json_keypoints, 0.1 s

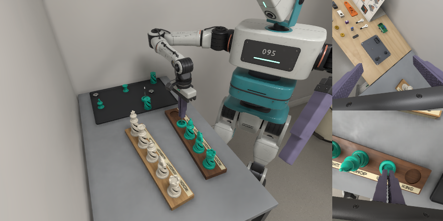R 338 -274 885, 0 0 -100, -41 -91 0, 5. L 701 186 1220, 55 -14 -82, 38 -83 40, 128. Camera 1008 80 1506, -65 -44 -62, -55 84 -1
{"right": {"points": [338.3, -274.0, 1005.3, 343.2, -263.1, 885.2, 333.1, -285.4, 885.3]}, "left": {"points": [634.9, 203.5, 1318.9, 729.1, 124.4, 1249.9, 673.2, 248.0, 1190.7]}}

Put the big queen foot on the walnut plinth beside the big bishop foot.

{"right": {"points": [338.1, -273.8, 1002.7, 342.2, -264.8, 882.7, 333.9, -283.1, 882.7]}, "left": {"points": [635.0, 203.5, 1318.8, 729.2, 124.4, 1249.9, 673.2, 247.9, 1190.6]}}
